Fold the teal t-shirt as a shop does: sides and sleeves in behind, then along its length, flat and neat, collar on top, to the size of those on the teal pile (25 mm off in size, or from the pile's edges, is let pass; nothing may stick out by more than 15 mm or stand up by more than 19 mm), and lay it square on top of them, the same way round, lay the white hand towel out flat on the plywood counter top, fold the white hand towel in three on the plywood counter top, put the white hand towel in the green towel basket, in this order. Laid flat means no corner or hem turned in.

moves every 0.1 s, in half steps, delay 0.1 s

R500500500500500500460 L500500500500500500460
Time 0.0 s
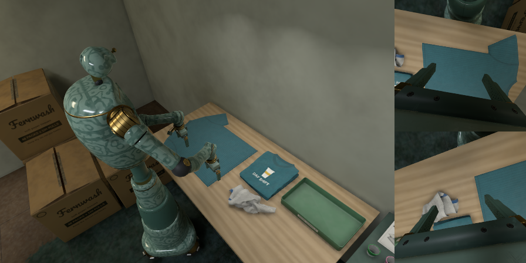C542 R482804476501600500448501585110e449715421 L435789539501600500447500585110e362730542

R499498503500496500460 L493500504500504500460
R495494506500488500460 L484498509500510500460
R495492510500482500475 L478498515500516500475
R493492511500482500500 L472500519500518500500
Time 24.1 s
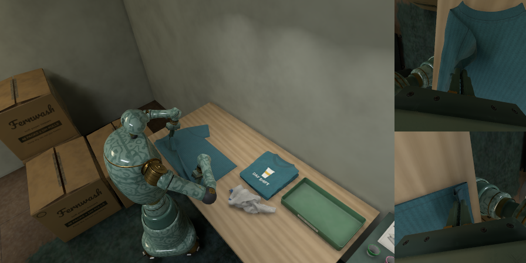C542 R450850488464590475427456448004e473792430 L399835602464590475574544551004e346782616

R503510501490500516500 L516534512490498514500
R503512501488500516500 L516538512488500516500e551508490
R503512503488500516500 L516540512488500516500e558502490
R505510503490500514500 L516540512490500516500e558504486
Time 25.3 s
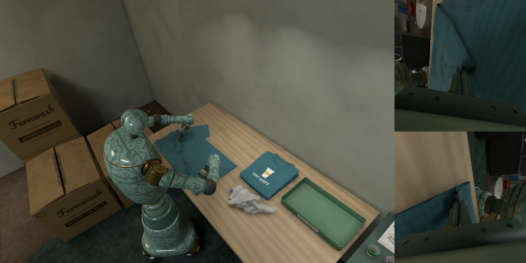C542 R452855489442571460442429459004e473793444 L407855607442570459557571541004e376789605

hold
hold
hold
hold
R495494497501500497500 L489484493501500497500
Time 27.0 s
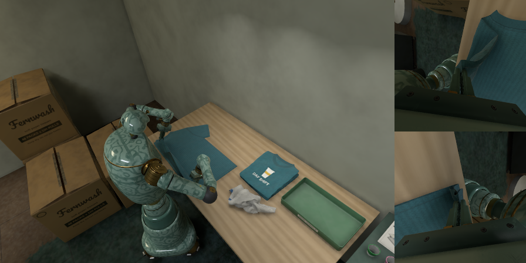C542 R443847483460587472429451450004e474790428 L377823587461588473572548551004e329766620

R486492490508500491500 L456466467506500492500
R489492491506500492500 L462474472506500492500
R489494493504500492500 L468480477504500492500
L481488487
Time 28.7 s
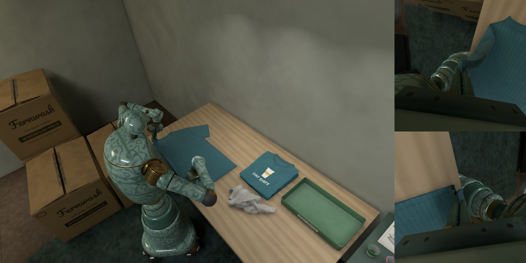C542 R440845481466591476426458448004e473790424 L368816581467591477575541553004e319759619

R505502503499500503500 L518512511497500505500
R508504504497500505500 L524518516497500505500
R508506506497500505500 L525520520497500505500
R508506506495500506500 L527524519497500505500
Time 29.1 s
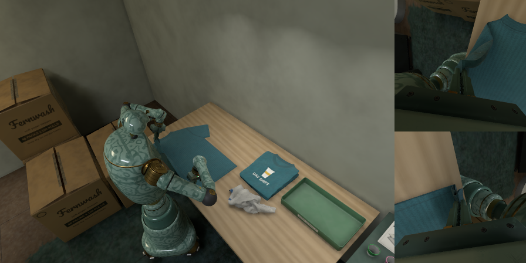C542 R442846482463590474427455448004e473790425 L373820584463589474573545551004e325763620

R508506506495500506500 L529526520495500506500
R509506508495500506500 L534530523495500506500
R511508507496500508500 L535536527496500508500
R513508507494500508500 L538540528494500508500
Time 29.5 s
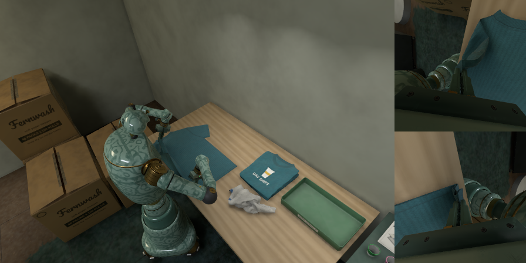C542 R444848484459586471429450450004e474790428 L380827589458586471570551550004e333769620

R511510507494500508500 L538542528494500508500
R511510509494500508500 L539544526496500508500
R511510509494500508500 L540544527496502508500
R511510507494500508500 L540544527494502508500
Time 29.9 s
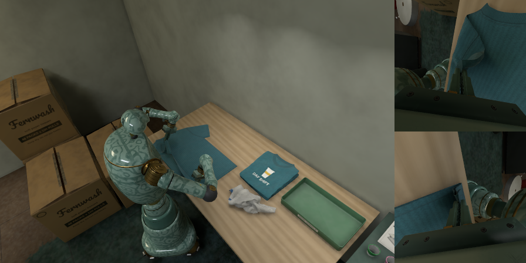C542 R447850486453582467433443453004e474791433 L389837595452581467567558547004e345776619

R511510507494500508500 L538542528494500508500
R511510507494500508500 L538540528496500508500
R511508507494500508500 L537536526496500508500
R511508507494500508500 L534534523495500506500
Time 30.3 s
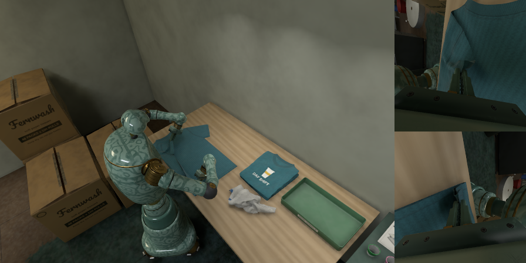C542 R449852487448577463437436456004e474792438 L398846601447576462562565543004e359782615

R510508505494500508500 L532532523497500505500
R508506504495500506500 L530528522497500505500
R506506505497500505500 L527524519497500505500
R506506505497500505500 L522520516499500504500
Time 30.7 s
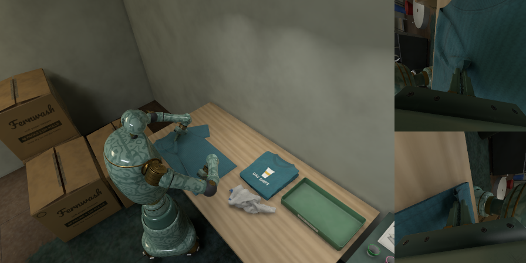C542 R451854489444573461440432458004e474792442 L404852606443572460559570541004e371786610

R506504505497500503500 L519516513499502503500
L511508509
R500500500 L503502503
R499500498501500502500
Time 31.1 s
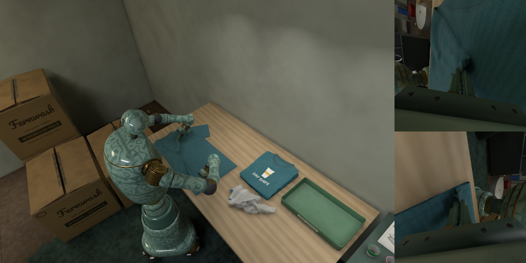C542 R452855489443571460441430459004e474793444 L407855608442571460558571540004e377787606

hold
hold
R498498501
hold
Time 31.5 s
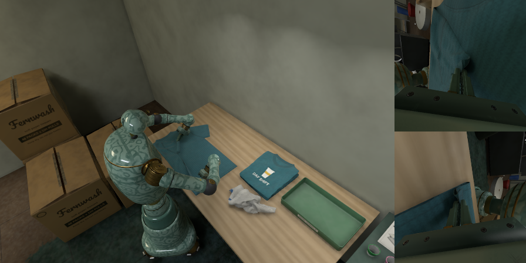C542 R452855489442571460442430459004e474793444 L407855608442571460558571540004e377787606

hold
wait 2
R500500500500500500512 L500498500501500502512
hold
hold
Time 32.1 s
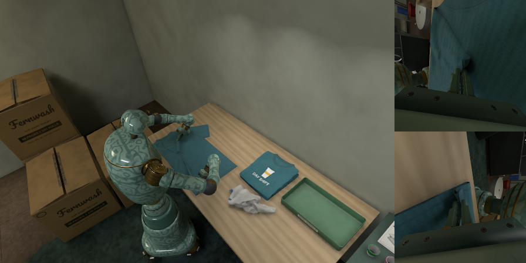C542 R452855489442571460442430459016e474793444 L407855608442571460558571540016e377787606

hold
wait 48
R503500503499500498500 L505500503499498498500
R508500506 L511502507501498497500
R513500509 L516502510501500497500
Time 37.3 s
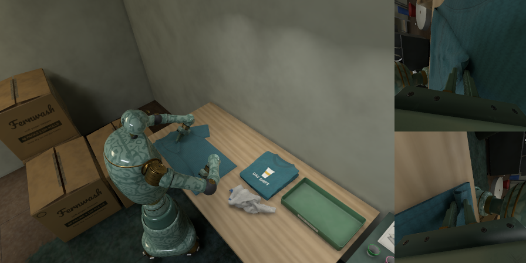C542 R453855490443571460442430459016e474793445 L408855608443571459558571541016e378787605

R518502511501500497500e495504512 L519502513
R521502512 L521500514503500497500
R521500514501500497500 L524500516
R525500520503500497500 L525500520503500497500
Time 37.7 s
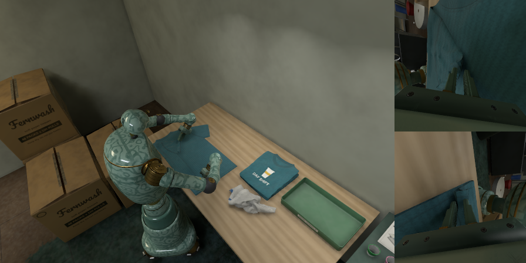C542 R457855492443572460441431459016e473793448 L412855611444572460559569542016e387786600

R527500521503500495500 L527498519503500495500
R532498522506500492500 L526496517506500492500
R534496523509500487500 L526496517509502489500
R533488525511500482500 L527492521514502483500e459504538
